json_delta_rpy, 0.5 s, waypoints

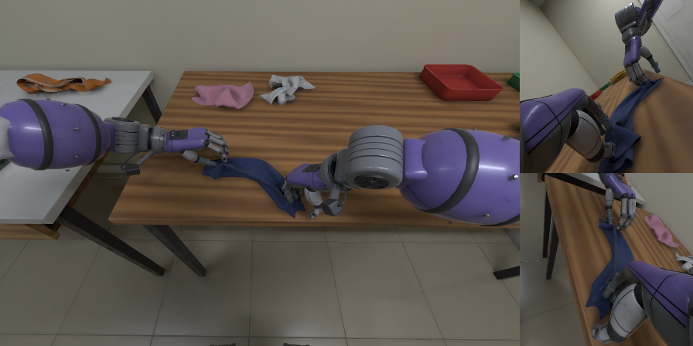R 416 -98 23, -13 -11 -99, 75 64 -17, 46, tips 15 17 124, 21 78 125, 4 77 125, -13 78 122. L 551 114 25, 10 -52 -85, -16 83 -53, 20, tips 14 -31 124, 21 -65 125, 4 -66 125, -13 -66 122. Base. Head 0 52. Camera 185 0 436, 62 0 -78, 0 -100 0

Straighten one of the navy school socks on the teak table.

{"right": {"position": {"x": -23.3, "y": -12.6, "z": -3.4}, "rotation": {"roll": 1.1, "pitch": -1.1, "yaw": -0.1}, "thumb": {"thumb_x": 0.1, "thumb_y": -0.3, "thumb_z": 0.0}, "index": {"index_x": 1.0, "index_y": -0.1, "index_z": 1.0}, "middle": {"middle_x": -0.1, "middle_y": 0.5, "middle_z": 0.1}, "ring": {"ring_x": 0.0, "ring_y": 0.4, "ring_z": 0.0}}, "left": {"position": {"x": -21.9, "y": -12.0, "z": -0.3}, "rotation": {"roll": -0.1, "pitch": 0.0, "yaw": 0.0}, "grip": 0.25, "thumb": {"thumb_x": 2.1, "thumb_y": 4.3, "thumb_z": 0.6}, "index": {"index_x": 0.0, "index_y": -0.2, "index_z": 0.0}, "middle": {"middle_x": 0.0, "middle_y": 0.3, "middle_z": 0.1}, "ring": {"ring_x": 0.0, "ring_y": 0.1, "ring_z": 0.0}}, "base": {"forward": -0.1, "left": -0.1, "turn_left": 0.0}, "head": {"pan": -0.1, "tilt": 0.0}}
